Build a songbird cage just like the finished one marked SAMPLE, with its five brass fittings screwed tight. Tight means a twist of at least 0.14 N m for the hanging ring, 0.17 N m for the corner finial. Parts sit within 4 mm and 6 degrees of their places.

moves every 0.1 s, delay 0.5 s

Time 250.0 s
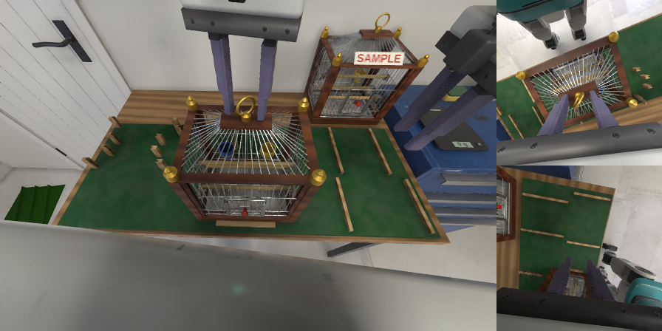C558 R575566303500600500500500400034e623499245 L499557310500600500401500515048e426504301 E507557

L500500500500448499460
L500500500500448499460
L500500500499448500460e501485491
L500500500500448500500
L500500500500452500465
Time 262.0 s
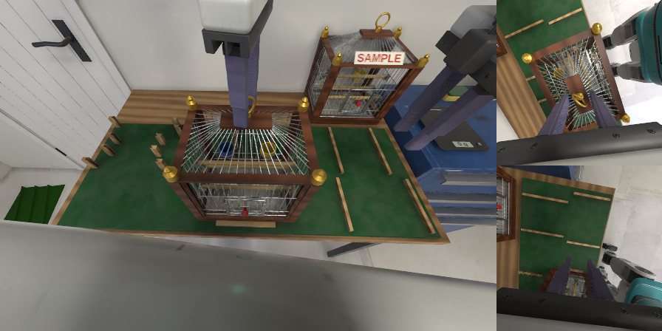C558 R575566303500600500500500400034e623499245 L499558310500600500485500401038e426494295 E507557

hold
hold
hold
L500502501500523500500
L500502501500542501500e499511508
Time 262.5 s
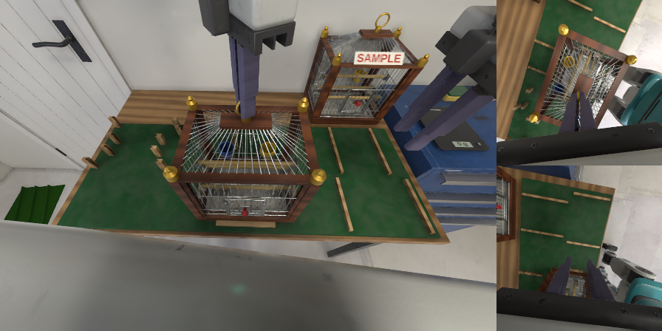C558 R575566303500600500500500400034e623499245 L500557310501600500549500413005e426489292 E507557

L499502501500534500500
L499502500500517500500
L499502500500510501500
L499502500500510500500
L499502500500510500500
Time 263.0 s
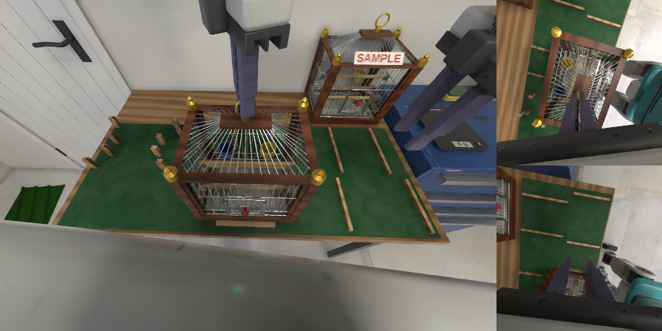C557 R575566303500600500500500400034e623499246 L500557310501600500530500405005e426490293 E507557

L499502501500510501500
L499502501500507500500
hold
hold
L500500500500500500500
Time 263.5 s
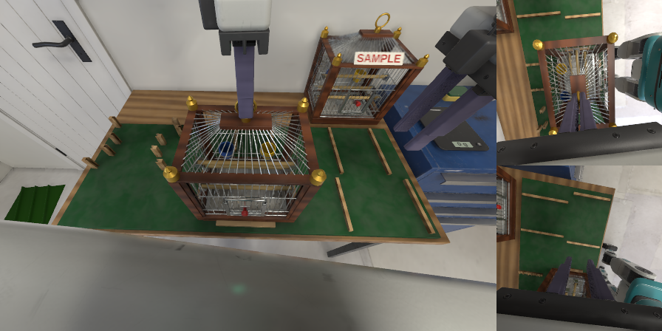C558 R575566303500600500500500400034e623500245 L500557310501600500502500400005e425493295 E507557

hold
hold
hold
L500500501500501500540
L500500501500501500540
L500500501500501500540
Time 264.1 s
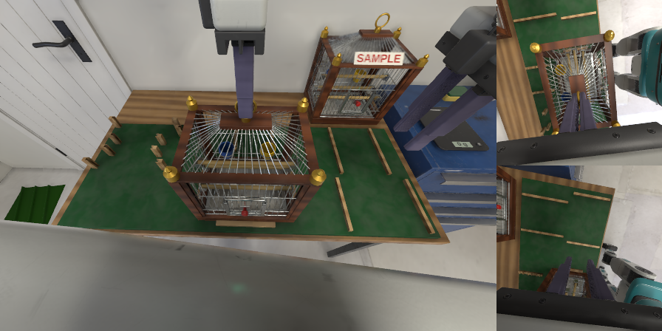C558 R575566303500600500500500400034e623500245 L500557310501600500497500400005e425493295 E507557

L500500500500501500540
L500500500500500500520
L500500500
hold
hold
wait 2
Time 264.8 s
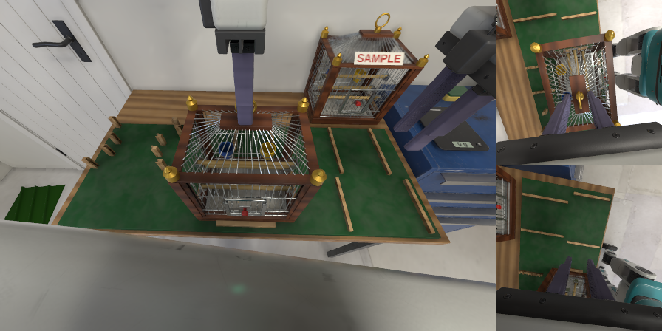C558 R575566303500600500500500400034e623499245 L500557310501600500497500400045e425493295 E507557

L500490499500503500500
L499479499
L498475500
L496478500
L487488500
L477500499
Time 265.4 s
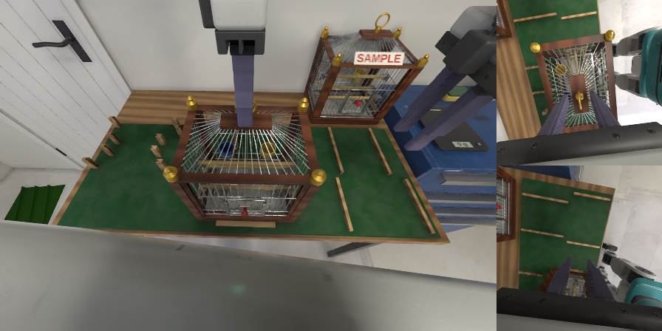C558 R575566303500600500500500400034e623499245 L500557310501600500497500400048e425493295 E507557

L465508499
L456512498e459509490
L451514498500500501500e456511486
L449514498e456515484
L449514498e457519482
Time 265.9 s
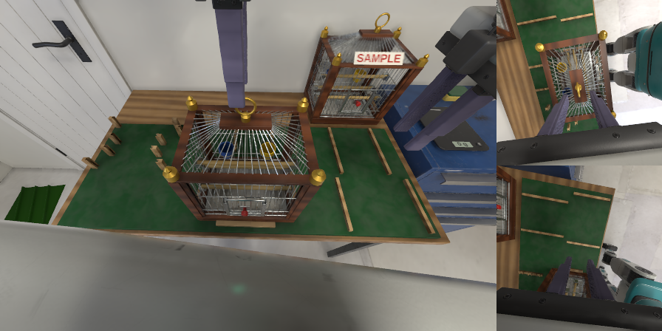C558 R575566303500600500500500400034e623500245 L495547310501600500495500400048e423491293 E507557

L450514498e459521480
L450514498e461523478
L449514498e464523475
L449514498e467524473
L450514498e470525471
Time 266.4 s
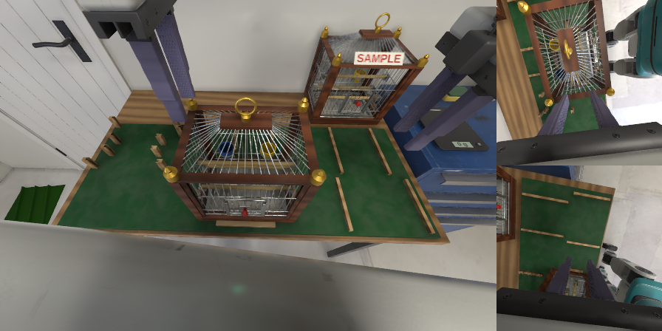C558 R575566303500600500500500400034e623500245 L471554309501600501495501400048e402497287 E507557

L453513498e474524471
L456512499
L466509499
L477507499
L488503500
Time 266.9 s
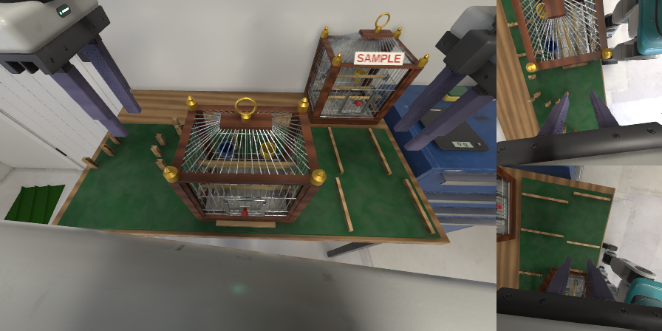C558 R575566303500600500500500400034e623500245 L443562307501600500495500400048e380510273 E507557

hold
L500500500500500501500
L501500500
hold
hold
